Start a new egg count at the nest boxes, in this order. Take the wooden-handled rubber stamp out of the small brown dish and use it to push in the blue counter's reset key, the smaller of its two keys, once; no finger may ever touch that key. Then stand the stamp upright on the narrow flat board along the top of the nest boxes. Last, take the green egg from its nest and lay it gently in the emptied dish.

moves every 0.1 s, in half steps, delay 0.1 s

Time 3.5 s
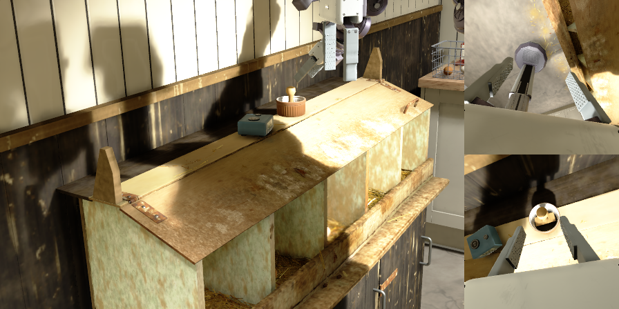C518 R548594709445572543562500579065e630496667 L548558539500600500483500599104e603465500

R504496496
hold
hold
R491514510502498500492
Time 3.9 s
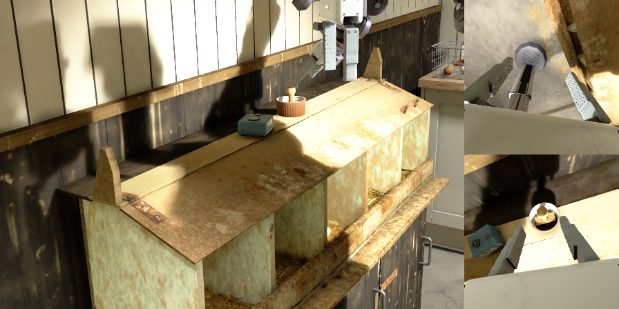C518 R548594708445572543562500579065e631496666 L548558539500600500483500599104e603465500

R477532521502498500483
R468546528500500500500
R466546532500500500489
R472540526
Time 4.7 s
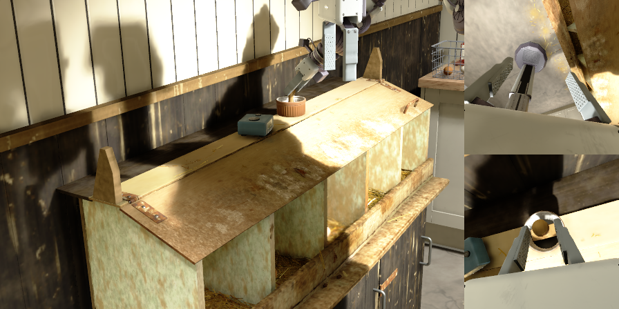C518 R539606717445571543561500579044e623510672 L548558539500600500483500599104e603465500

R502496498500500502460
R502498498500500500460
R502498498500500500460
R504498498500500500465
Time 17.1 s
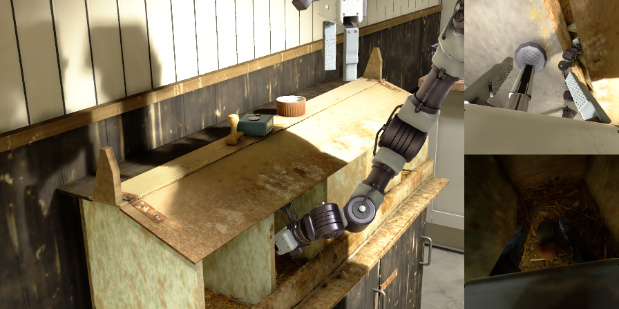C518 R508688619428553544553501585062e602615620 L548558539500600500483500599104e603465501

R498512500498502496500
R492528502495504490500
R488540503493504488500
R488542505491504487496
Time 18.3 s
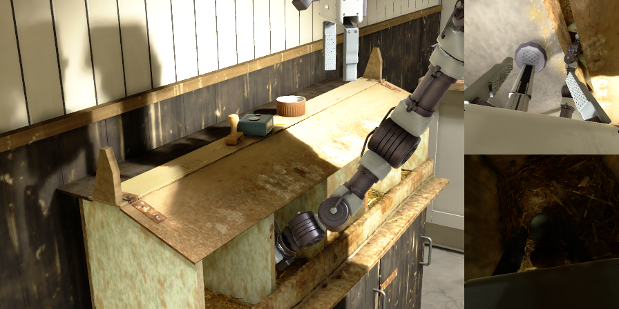C518 R503704621440569541557501582057e594615610 L548558539500600500483500599104e603464501

R502496500
hold
hold
hold
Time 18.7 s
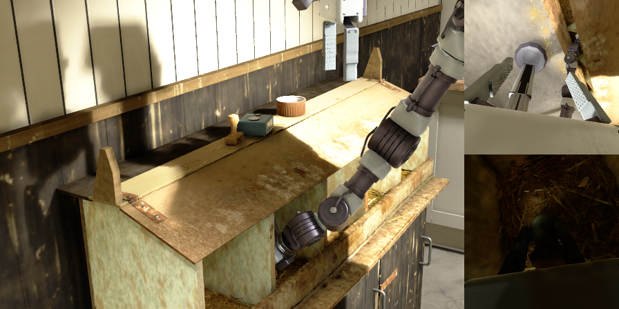C518 R503704621440569541557501582045e594615611 L548558539500600500483500599104e603465501

hold
R502496498502500500497
hold
R502496498
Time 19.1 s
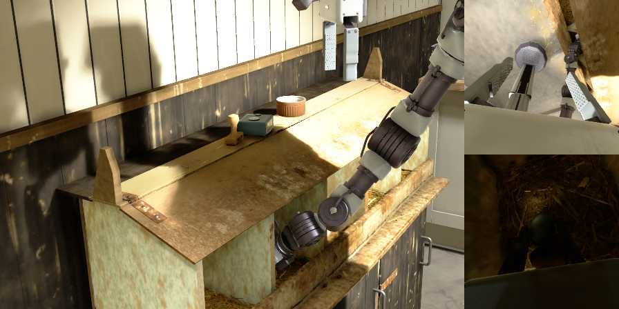C518 R503704621440569542557500582045e594615611 L548558539500600500483500599104e603465501

hold
hold
hold
R506472496504500508500
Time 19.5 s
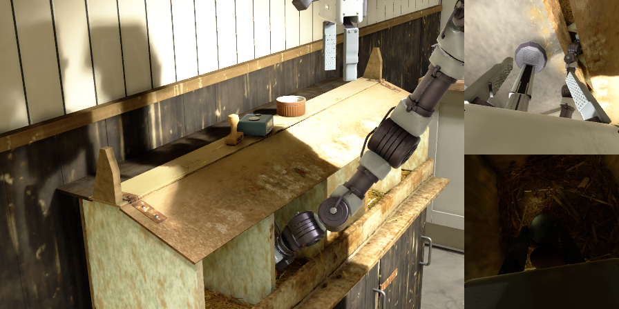C518 R503704621440569542557500582045e594615610 L548558539500600500483500599104e603465501

R510446493509500515500
R519430489515498521500
R525426485517496523500
R539440476515490523500
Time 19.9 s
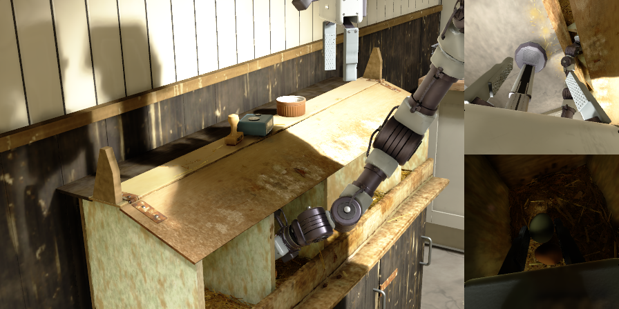C518 R505694620433559546557500582045e598615616 L548558539500600500483500599104e603464501

R554458471515484523500
R564472468513480521500
R568476468509478519500
R570476474507478512500
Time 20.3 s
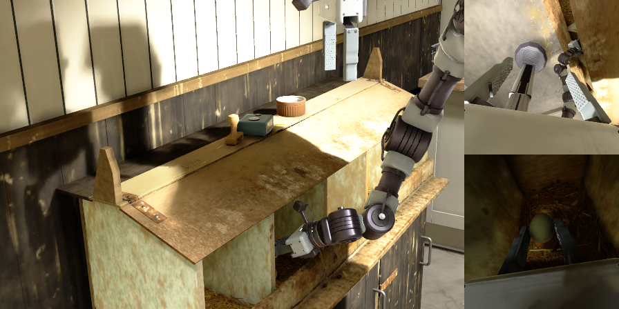C518 R517685613419543540545501589045e607616622 L548558539500600500483500599104e603465501

R571472480506478508500
R569468488502478504500
R571468492500478500500
R570466498500478498500e544470567
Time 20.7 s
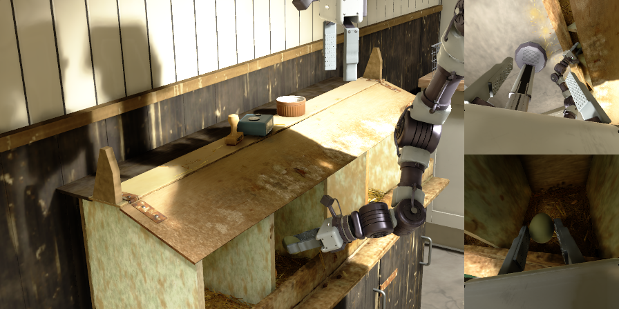C518 R530680611413540529532500595045e613615629 L548558539500600500483500599104e603465501

R572464500498478496500e558466568
R578458505498476494500e560454578
R586452505499474490500
R592446509499472488500
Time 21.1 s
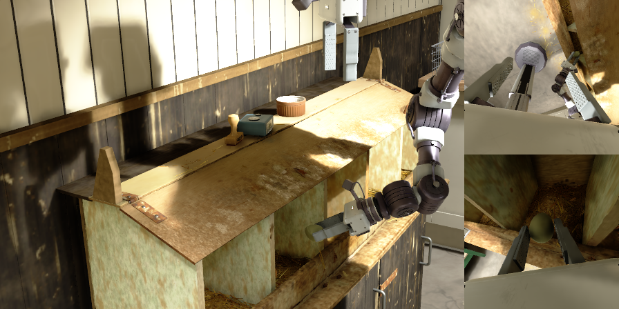C518 R548672611412546512514500599045e626604648 L548558539500600500483500599104e603465500

R593444515499472486500
R591440523499474486500
R582434531501476484500
R572428540501480484500
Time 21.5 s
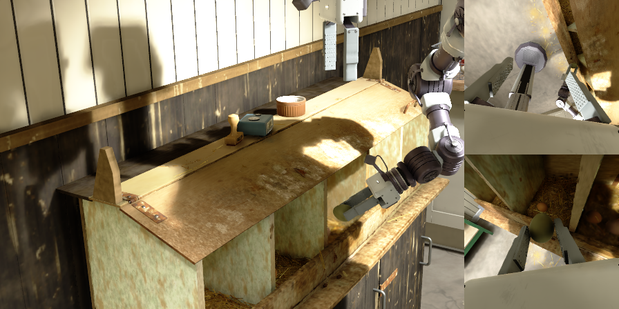C518 R566660616417555496496500600045e629583665 L548558539500600500483500599104e603465500

R561424550501486484500
R545422557501492484500
R530418566503498484500
R514418571503502484500
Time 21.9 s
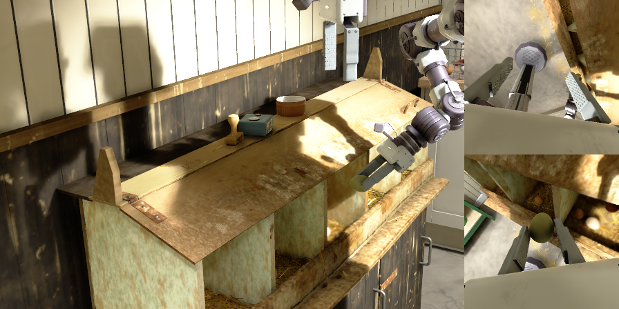C518 R575644628425565492489500599045e623555675 L548558539500600500483500599104e603465500

R502418574501506486500
R491420578501510488500e452344491
R483422577501512488500
R477424579501514490500
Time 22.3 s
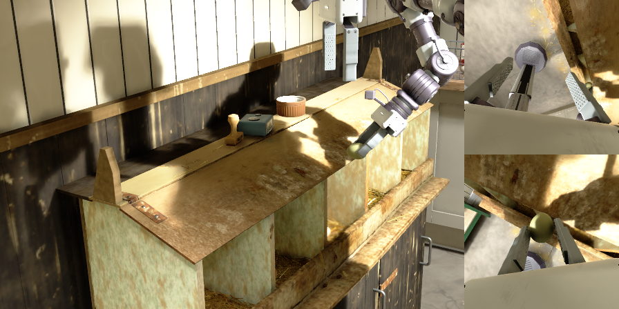C518 R574630642430572495494501600045e615531675 L548558539500600500483500599104e603465500

R471428580501516490500
R469434584501518488500
R465438586501518488500
R463444590501518488500e446416433
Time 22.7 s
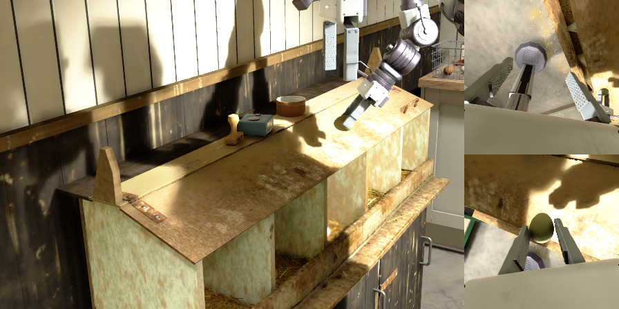C518 R567614662437578504507500600045e604498662 L548558539500600500483500599104e603465500

R461450590499520488500e447440439
R458456594499520488500e453458447
R456462596499520488500
R456470596497520488500
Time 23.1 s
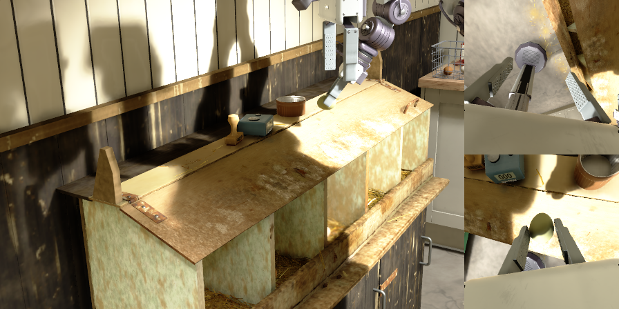C518 R558605681446583511520500598045e595488651 L548558539500600500483500599104e603465500

R454476595497522488500
R454484595497522488500e470522498
R452488595497520488500e471534508
R455494589497520488500
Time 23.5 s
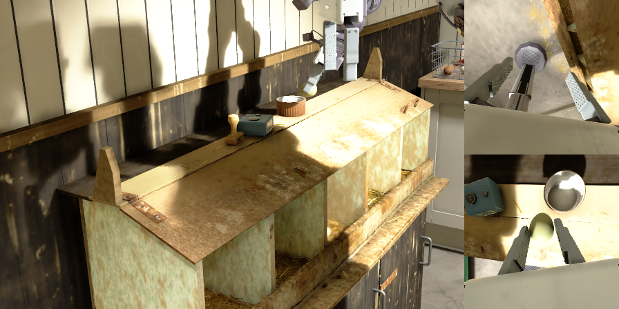C518 R549602699454588515533501594045e592489650 L548558539500600500483500599104e603465500

R457498582497518490500
R470500560498514492500
R484500539498508496500
R493496516500504500500
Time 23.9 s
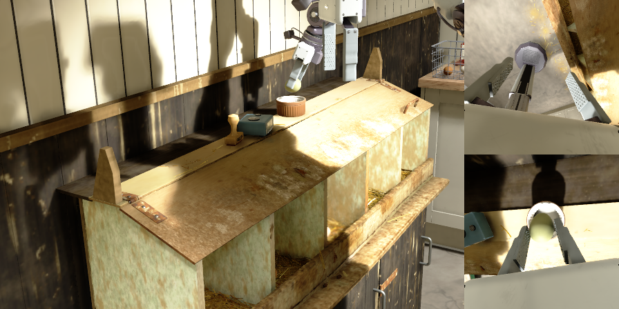C518 R540602715463591517544501590045e589499654 L548558540500600500483500599104e603464500

R502496502
hold
hold
hold
